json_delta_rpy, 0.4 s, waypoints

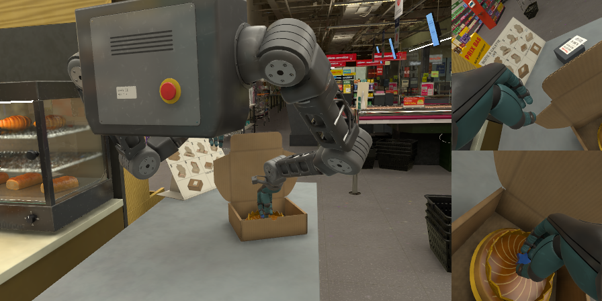R 557 -6 872, -1 1 -100, 80 60 0, 20, tips 16 28 124, 22 65 125, 4 63 125, -13 58 122. L 552 166 1130, -1 1 -100, -80 -60 0, 15, tips 15 -32 124, 21 -62 125, 4 -62 125, -13 -62 122. Base. Camera -685 -467 1344, 88 44 -17, 44 -90 -4

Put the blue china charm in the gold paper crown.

{"right": {"position": {"x": 0.5, "y": 0.9, "z": -6.0}, "rotation": {"roll": 0.0, "pitch": -0.1, "yaw": 0.0}, "grip": 0.06, "thumb": {"thumb_x": -1.0, "thumb_y": 11.0, "thumb_z": -2.0}, "index": {"index_x": -0.6, "index_y": -5.8, "index_z": -0.8}, "middle": {"middle_x": 0.3, "middle_y": -4.7, "middle_z": -1.9}, "ring": {"ring_x": 0.0, "ring_y": 0.6, "ring_z": 0.0}}, "left": {"position": {"x": 0.6, "y": 0.3, "z": 0.0}, "rotation": {"roll": 0.1, "pitch": -0.2, "yaw": 0.0}, "thumb": {"thumb_x": 0.0, "thumb_y": 0.1, "thumb_z": 0.5}, "index": {"index_x": 0.0, "index_y": 0.1, "index_z": 0.0}, "ring": {"ring_x": 0.0, "ring_y": -0.1, "ring_z": 0.1}}, "base": {"forward": -0.2, "left": 0.0, "turn_left": 0.0}}
